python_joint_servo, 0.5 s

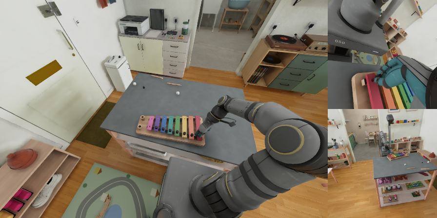R joints 47 17 48 120 13 75 -140, 328 37 91, 0 0 -100, -72 69 0, 8, tips 14 29 104, 18 49 105, 3 49 105. Torso joints 515. Base. Head 15 52. Camera 29 161 664, 58 17 -79, 26 -97 -1
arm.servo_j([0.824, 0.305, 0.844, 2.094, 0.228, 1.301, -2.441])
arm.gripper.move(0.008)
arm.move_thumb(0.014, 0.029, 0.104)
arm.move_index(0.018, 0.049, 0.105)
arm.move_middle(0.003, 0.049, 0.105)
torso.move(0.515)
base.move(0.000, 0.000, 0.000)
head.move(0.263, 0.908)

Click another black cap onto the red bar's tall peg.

arm.servo_j([0.821, 0.313, 0.840, 2.098, 0.218, 1.294, -2.443])
arm.gripper.move(0.000)
arm.move_thumb(0.013, 0.036, 0.102)
arm.move_index(0.018, 0.046, 0.104)
arm.move_middle(0.003, 0.044, 0.104)
head.move(0.261, 0.908)
